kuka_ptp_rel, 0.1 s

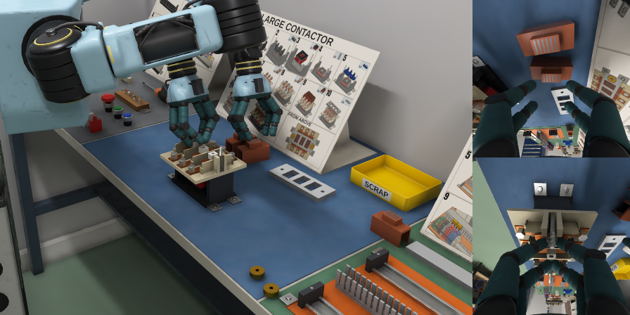R joints 105 12 -109 117 -86 94 -98, 338 -68 113, 11 -39 -91, 95 33 -3, 10, tips 18 -12 131, 19 14 131, -19 6 127, -19 -6 127. L joints 106 19 -123 89 -60 44 59, 498 -4 78, 3 -37 -93, 99 10 0, 43, tips 19 29 131, 19 -30 131, -19 -30 131, -19 29 131. Torso joints 718. Base. Camera 9 -1178 681, 31 83 -47, 94 -34 3

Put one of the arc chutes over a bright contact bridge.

R: GRIP(0.0)
L: PTP_REL {A1 -0.51, A2 -0.19, A3 -0.21, A4 -0.22, A5 -0.28, A6 -0.44, A7 0.00}
L: GRIP(42.9)
